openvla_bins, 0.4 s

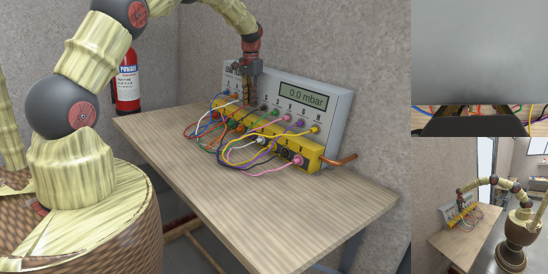R 189 -153 1188, 6 87 48, 59 36 -72, 16. Base. Camera 527, 4 -90 -43

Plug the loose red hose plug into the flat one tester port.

121 134 125 125 127 133 0 128 128 128
